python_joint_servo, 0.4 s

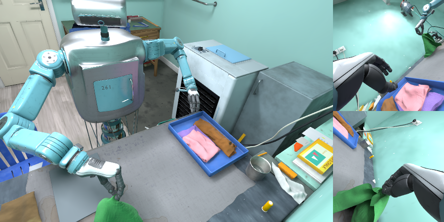R joints 64 39 -42 87 73 -50 -34, 652 -183 243, 48 13 -87, 47 80 38, 0, tips 15 39 125, 21 48 125, 2 47 126. L joints -66 58 35 123 30 26 27, 358 369 150, 68 -34 -66, -61 25 -75, 34, tips 15 -22 124, 21 -71 125, 4 -71 125. Torso joints 307. Base. Camera 945 -253 814, -62 46 -64, 53 84 9
right.servo_j([1.123, 0.688, -0.741, 1.514, 1.282, -0.876, -0.586])
right.gripper.move(0.000)
right.move_thumb(0.015, 0.039, 0.125)
right.move_index(0.021, 0.048, 0.125)
right.move_middle(0.002, 0.047, 0.126)
left.servo_j([-1.157, 1.005, 0.613, 2.144, 0.516, 0.454, 0.463])
left.gripper.move(0.034)
left.move_thumb(0.015, -0.022, 0.124)
left.move_index(0.021, -0.071, 0.125)
left.move_middle(0.004, -0.071, 0.125)
torso.move(0.307)
base.move(0.000, 0.000, 0.000)

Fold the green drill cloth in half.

right.servo_j([1.154, 0.688, -0.708, 1.678, 1.204, -0.885, -0.374])
right.move_thumb(0.018, 0.066, 0.114)
right.move_index(0.019, 0.032, 0.118)
right.move_middle(0.005, 0.038, 0.121)
left.servo_j([-1.156, 1.053, 0.632, 2.153, 0.379, 0.499, 0.606])
